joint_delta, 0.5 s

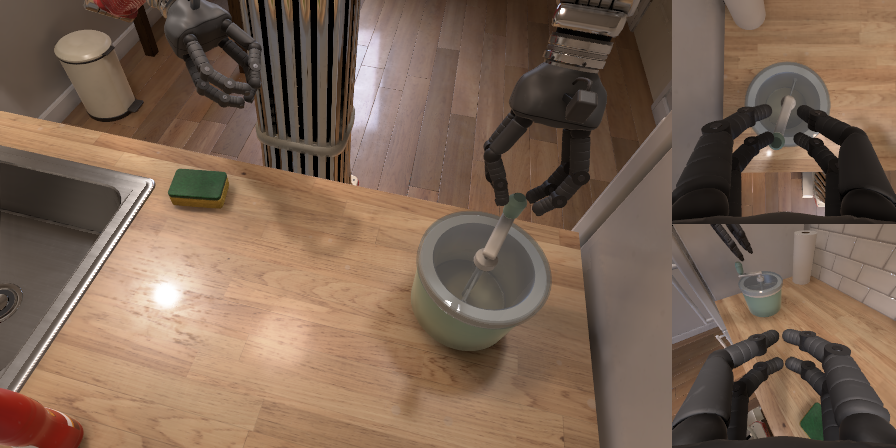R joints 21 22 -40 126 37 -61 89, 448 51 232, 47 75 -46, 85 -53 0, 3, tips 18 -12 144, 18 6 145, -18 9 145, -18 -9 144. L joints 28 56 -12 105 -125 89 -72, 540 442 234, 44 -2 -90, -3 -100 1, 27, tips 18 22 147, 18 -21 147, -18 -20 147, -18 20 146. Torso joints 631. Camera 926 296 632, -57 -12 -81, -24 97 3

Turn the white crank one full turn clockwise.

R500500500500499500500497t500521488i500473481m500472482r500528482 L473505507527478548591498t500499500i500501500m500500500r500500500
